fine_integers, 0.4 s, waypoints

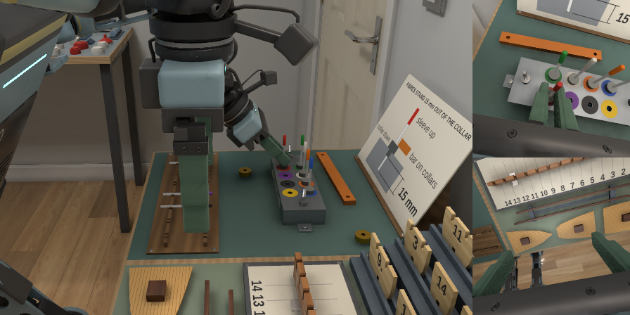R 445 -319 1086, 0 0 -100, 0 -100 0, 110. L 576 121 894, 68 2 -74, 3 -100 0, 9. Base. Camera 472 -709 1303, 2 90 -44, 100 -2 0
44477,-31886,108550,-31412,0,-15,11000,57633,12064,89363,-29168,-389,-11394,941,0,0,0

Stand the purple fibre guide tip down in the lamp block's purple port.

44500,-31887,108541,-31415,-1,-9,11000,50947,9820,91846,-31139,-417,-3853,1642,-8,0,0
